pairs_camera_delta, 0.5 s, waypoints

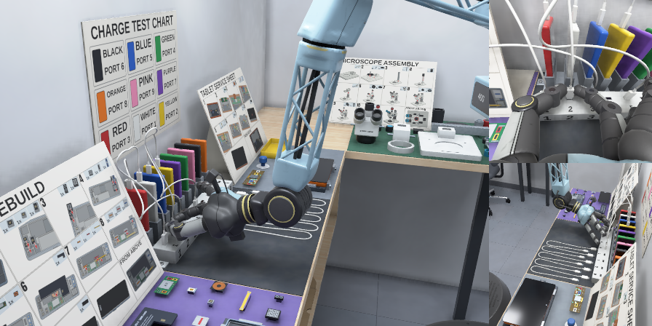R -153 133 1060, -87 20 46, 36 -38 85, 9, tips 0 -18 175, 30 126 155, 0 15 177, -30 125 157. Base. Camera 574, 1 -93 -36

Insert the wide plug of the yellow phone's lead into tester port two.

position x=+1 y=+4 z=+1 grip=-9 thumb thumb_x=+0 thumb_y=+23 thumb_z=-11 index index_x=+0 index_y=+0 index_z=+0 middle middle_x=+0 middle_y=-36 middle_z=-20 ring ring_x=+0 ring_y=+0 ring_z=+0 | base forward=+0 left=+0 turn_left=+0.0
